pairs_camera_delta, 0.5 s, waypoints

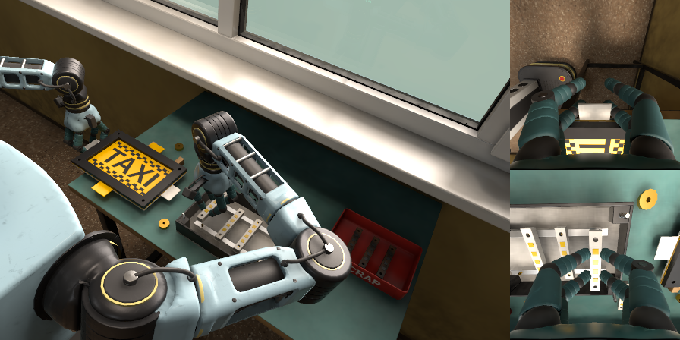R -99 81 843, -10 69 72, -83 -45 32, 10, tips 19 -12 130, 19 14 130, -19 13 130, -19 -13 130. L -461 -67 1004, -10 69 71, 53 -57 63, 25, tips 19 20 131, 19 -20 131, -19 -21 131, -19 20 131. Base. Camera 731, 10 -69 -72

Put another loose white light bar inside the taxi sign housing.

R: position x=-1 y=+3 z=+4 rotation rx=-0.1 ry=+0.0 rz=+0.0 grip=-10 thumb thumb_x=+0 thumb_y=+16 thumb_z=-7 index index_x=+0 index_y=-24 index_z=-12 middle middle_x=+0 middle_y=-24 middle_z=-12 ring ring_x=+0 ring_y=+24 ring_z=-13 | L: position x=-1 y=+0 z=+0 rotation rx=+0.5 ry=+0.0 rz=+0.1 grip=+1 thumb thumb_x=+0 thumb_y=+0 thumb_z=+0 index index_x=+0 index_y=+0 index_z=+0 middle middle_x=+0 middle_y=+5 middle_z=+0 ring ring_x=+0 ring_y=-3 ring_z=+0 | base forward=+0 left=+0 turn_left=+0.0
